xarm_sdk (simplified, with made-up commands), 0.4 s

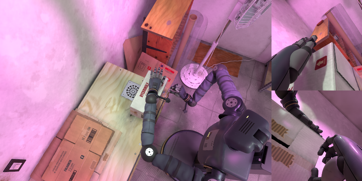R 453 -283 888, 100 1 -9, 9 0 100, 18, tips 17 24 106, 17 70 108, 6 43 74, -10 40 66, -21 39 60. L 546 -242 973, 10 -43 -90, -20 88 -44, 30, tips 55 -104 75, 26 -144 97, 5 -153 102, -18 -145 98, -40 -123 85. Base. Camera 438 310 2161, 17 -34 -93, -89 -45 0
right.set_servo_cartesian([452.9, -283.3, 887.6, 95.0, -0.1, 90.6])
right.set_gripper_position(161)
right.move_thumb(16.9, 23.7, 106.1)
right.move_index(16.9, 70.4, 107.5)
right.move_middle(6.5, 43.3, 73.8)
right.move_ring(-10.0, 40.1, 66.0)
right.move_little(-21.4, 39.2, 59.6)
left.set_servo_cartesian([546.1, -242.4, 973.4, -154.0, 0.2, -167.0])
left.set_gripper_position(264)
left.move_thumb(55.5, -103.5, 74.6)
left.move_index(26.5, -143.5, 96.9)
left.move_middle(4.7, -153.1, 102.3)
left.move_ring(-17.8, -144.8, 98.0)
left.move_little(-39.7, -122.6, 85.1)
base.move(0.0, 0.0, 0.0)

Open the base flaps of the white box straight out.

right.set_servo_cartesian([468.0, -285.0, 884.5, 95.1, -0.1, 90.8])
right.set_gripper_position(160)
right.move_thumb(16.9, 23.4, 106.2)
right.move_index(16.5, 70.8, 107.8)
right.move_middle(6.5, 43.3, 73.9)
right.move_ring(-10.1, 40.2, 65.4)
right.move_little(-21.0, 39.3, 59.7)
left.set_servo_cartesian([548.2, -244.7, 947.3, -154.0, 0.2, -166.9])
left.set_gripper_position(261)
left.move_thumb(55.8, -104.1, 73.8)
left.move_index(26.5, -143.3, 97.1)
left.move_middle(4.7, -152.6, 102.5)
left.move_ring(-17.9, -144.6, 98.3)
left.move_little(-40.2, -122.4, 85.7)
